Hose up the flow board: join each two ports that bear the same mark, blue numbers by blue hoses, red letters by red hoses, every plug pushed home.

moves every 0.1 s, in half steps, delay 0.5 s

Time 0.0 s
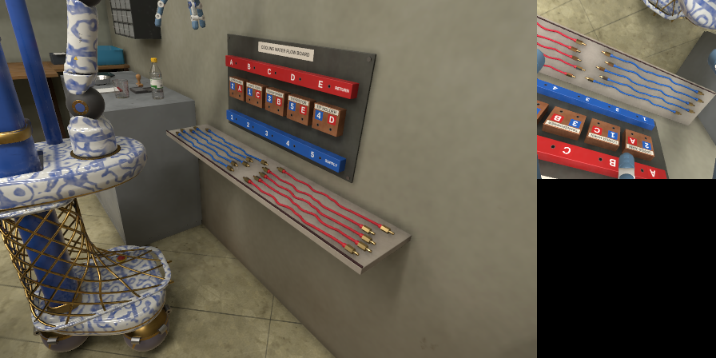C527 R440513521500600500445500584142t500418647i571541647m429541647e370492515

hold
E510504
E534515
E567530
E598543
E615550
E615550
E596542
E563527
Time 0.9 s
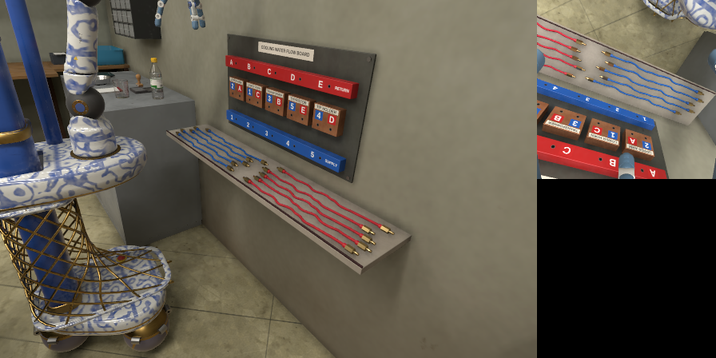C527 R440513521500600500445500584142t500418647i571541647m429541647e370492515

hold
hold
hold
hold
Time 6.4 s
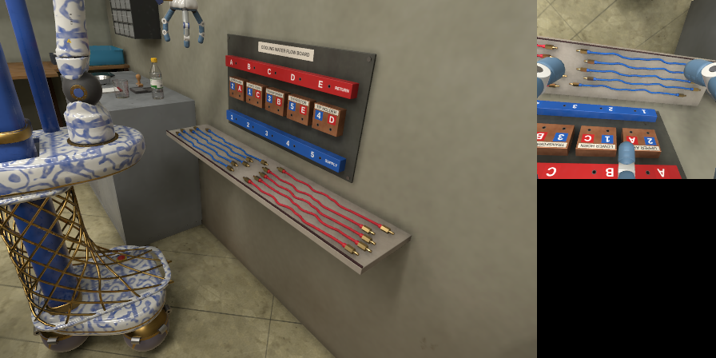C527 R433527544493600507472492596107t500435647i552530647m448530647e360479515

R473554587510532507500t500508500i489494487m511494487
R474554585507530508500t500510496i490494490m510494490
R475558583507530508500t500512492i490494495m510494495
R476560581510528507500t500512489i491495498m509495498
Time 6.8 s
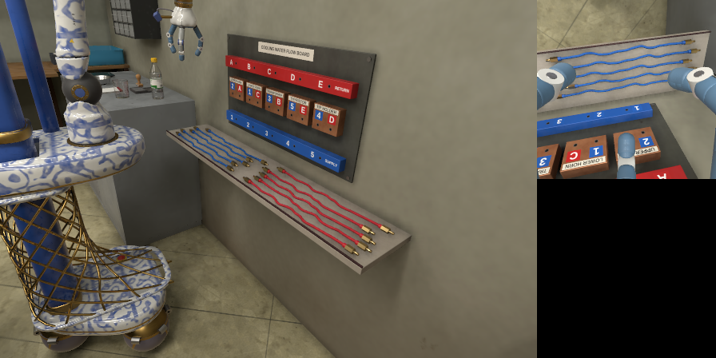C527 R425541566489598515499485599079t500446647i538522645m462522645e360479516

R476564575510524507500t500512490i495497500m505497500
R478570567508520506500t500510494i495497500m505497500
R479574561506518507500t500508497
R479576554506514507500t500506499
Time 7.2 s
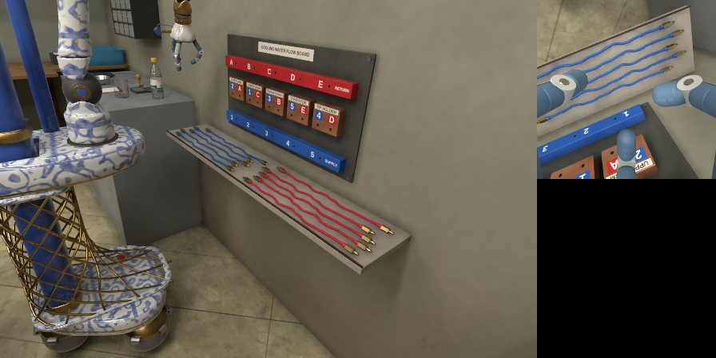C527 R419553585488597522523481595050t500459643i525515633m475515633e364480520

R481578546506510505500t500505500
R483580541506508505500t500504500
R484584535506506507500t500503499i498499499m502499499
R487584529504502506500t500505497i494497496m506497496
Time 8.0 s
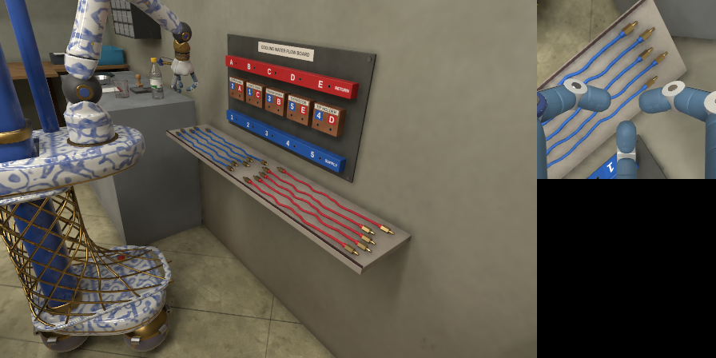C527 R409587609484593533547478585026t500478633i517510633m483510633e378485532

R487582518504498506500
R488578516
R491562514503500503500
R491542509
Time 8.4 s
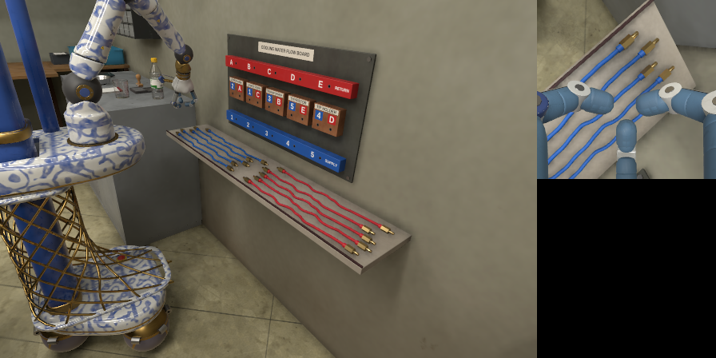C527 R406603614480592535547478585022t500480632i516509632m484509632e386489538

R496520505
R499506502500498500500
hold
hold
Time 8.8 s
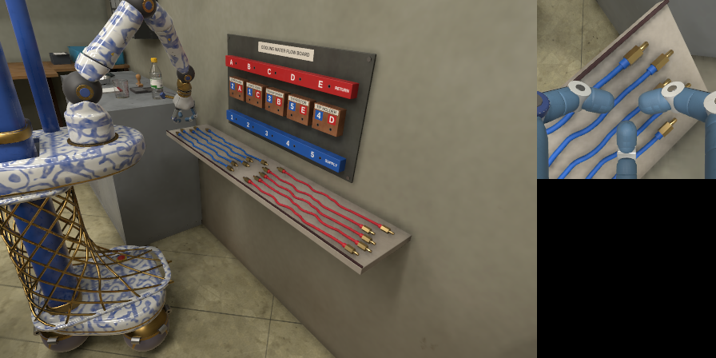C527 R403622618476590536547478585024t500480633i517510632m483510632e400501547

R492510507498498499500
R481524518495494496500
R474536528494492495500
R471540530492492494500
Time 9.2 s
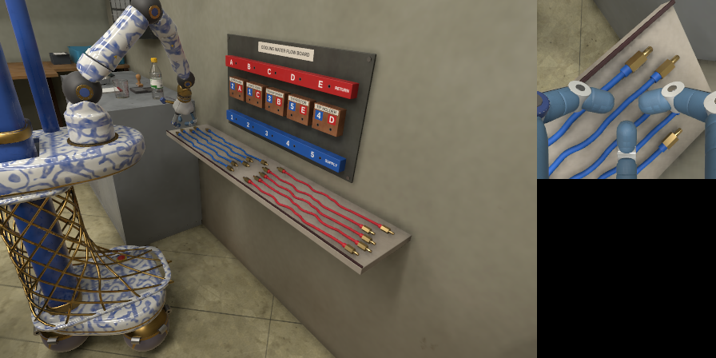C527 R402625619476590536547478586024t500480633i517510632m483510632e402503548

R475540526494492495500
R481538518495494496500
R487528505500496500500
R488518497504498502500
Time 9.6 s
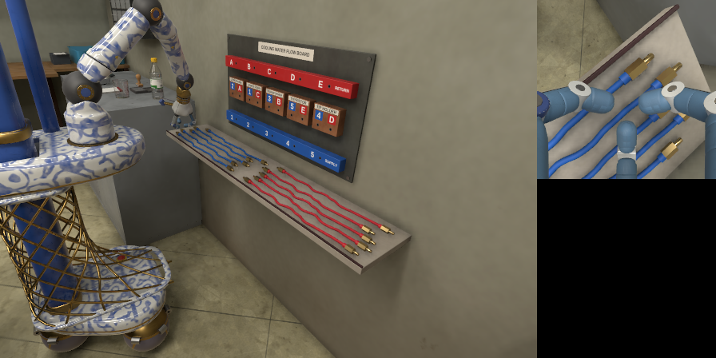C527 R399628621476591533544479588024t500480633i517510632m483510632e401505552

R487510490505498504500
R486504487506496507500
R493502490509496513500
R503502495509496519500m497499502
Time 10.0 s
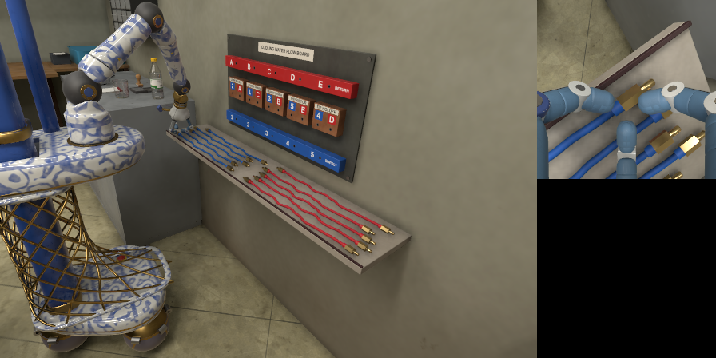C527 R394638626477593528538482591024t500480633i517510632m483510632e399511563

R508506497507496519500
R506510501505498513500m496498503
Rm499500500
R502502501m501500500
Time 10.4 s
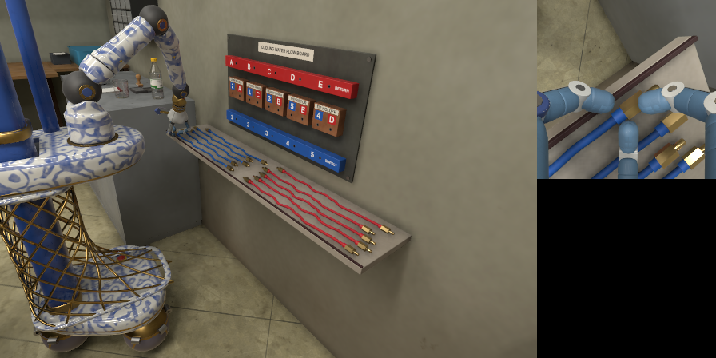C527 R392638624471590532537479590023t500480633i517510632m485511631e405514558

R502502501502500501500
hold
hold
R503504503497498497500t500502501i498499500m503499500
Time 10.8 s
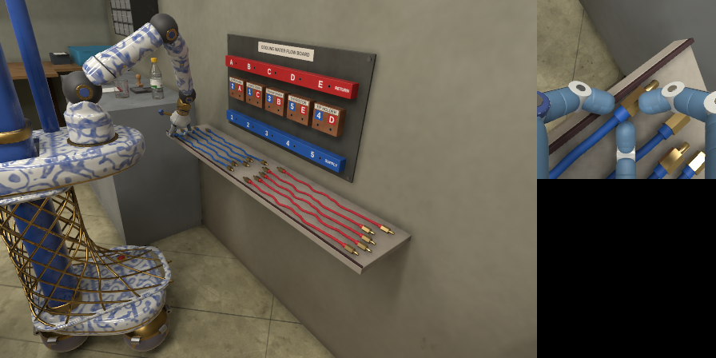C527 R392639624462586535538480590024t500480632i517510632m482510633e412518555

R505506504494496493500t500504501i496497500m505497500
R504508506
R503510503t500503501i496497500m505497499
Ri496498500m500500499
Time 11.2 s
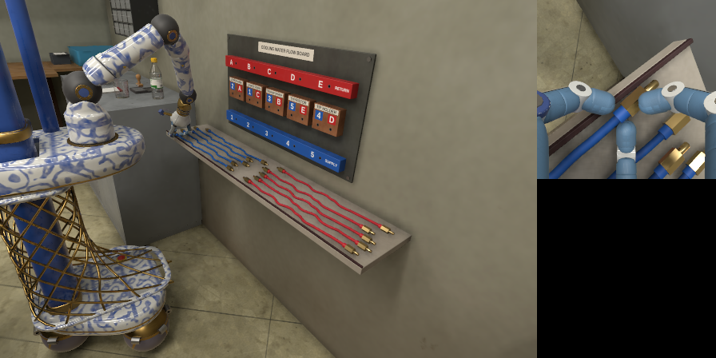C527 R392639624462585535538480590023t500481632i517510632m483510633e413519554

Rt500502501
Rt500497501i495498500
hold
hold
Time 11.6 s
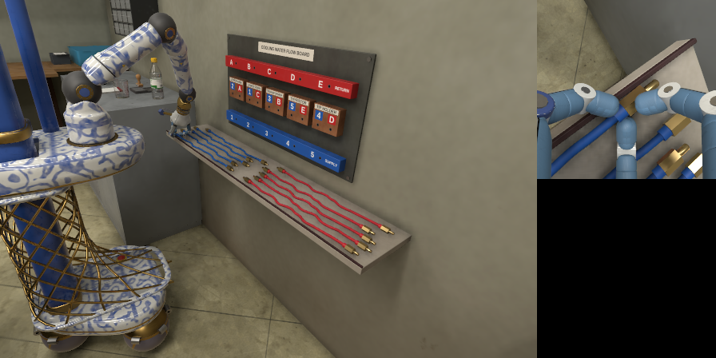C527 R393640624463587532536481592016t500484631i515508632m486508633e411518557

R503496499t500498502
R502476496500502500500t500500501i497500499m502499499
R502446492505502504500t500504498i495498496m506496496
R504420486510502507500t500508496i492496494m510494494
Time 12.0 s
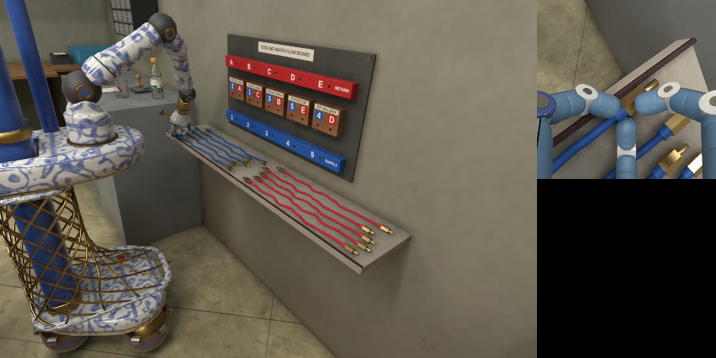C527 R393640624464587533536481591016t500485631i515507632m486508632e411518557

R508406484514502509500t500501501i500500501m500500501
R506398483517502510500t500502502i499499503m501500503
R505394480516502512500t500502503i499500504m501500504
R506394478516502512500i497498502
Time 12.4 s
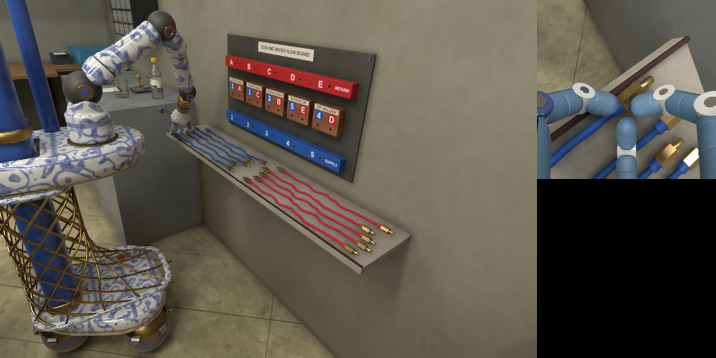C527 R393634624463586534537480591012t500484632i511506631m488507631e410514553

R507394481516502512500t500504500i496498500m504498500
R507392481515500511500t500505500i496498500m504497500
R507394479513500510500t500505500
R508394477513500510500t500502498i496498497m503498497
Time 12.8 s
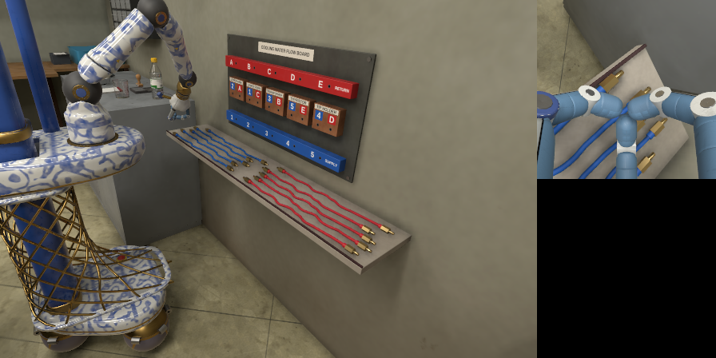C527 R395612620458579545540472587005t500489632i508505632m491505632e408503537

R509394476513500510500t500503497i494497496m505497496
R507394475512498508500i494496496
R507394475510498507500m506497497
R509392476507498508500
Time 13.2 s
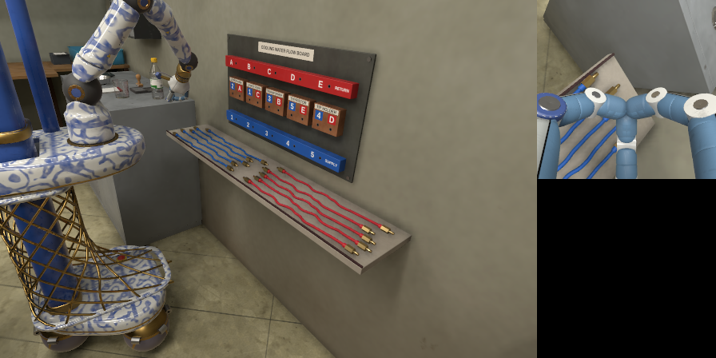C527 R396588616454571553543466583000t500492634i507504634m493504634e400493523

R511394472506496507500
R511394472505496504500
R511394472505496504500
R510396469505496504500i495497496m504498496
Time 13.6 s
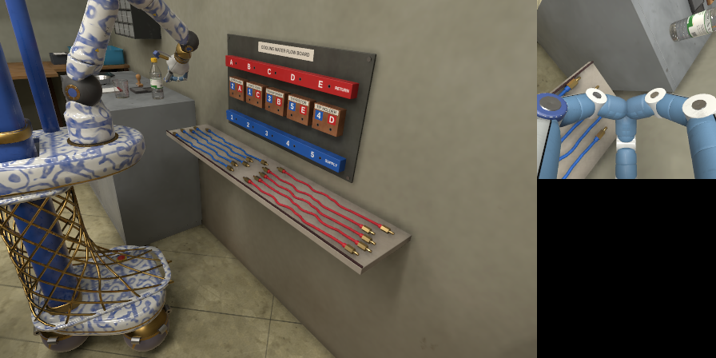C527 R398565610451564559545461580000t500492633i506503634m493503634e386485516

R514398460
R518406451503500503500t500503498m504498497
R526426435503504503500
R534450417501508503500
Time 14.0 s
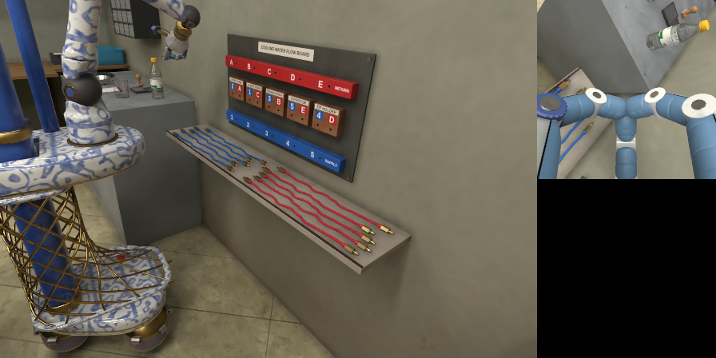C527 R400542604448561560545460580000t500492633i506503634m494503634e374481515

R540476404497510501500
R542498400496514498500
R547514403496516498500i496498496
R552524407496516498500
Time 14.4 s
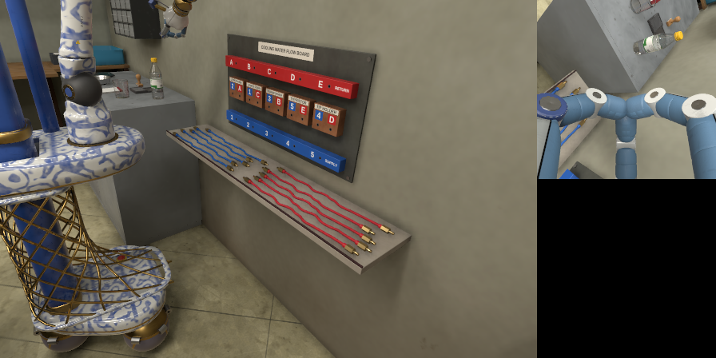C527 R404522593448559561546459579000t500492633i506503634m493503633e366480516

R560534413496516500500i496498497m504497497
R565540420496516500500t500502498
R569544426496518500500m503497497
R569548431496518498500
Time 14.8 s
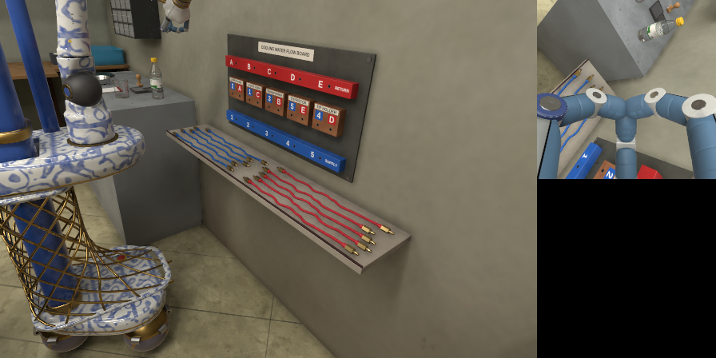C527 R414521573455561566554460574000t500492633i506503634m493503633e362479515

R570550433496518498500
R570550433496518498500e550512455
R570550433496518498500
R570550433496518498500
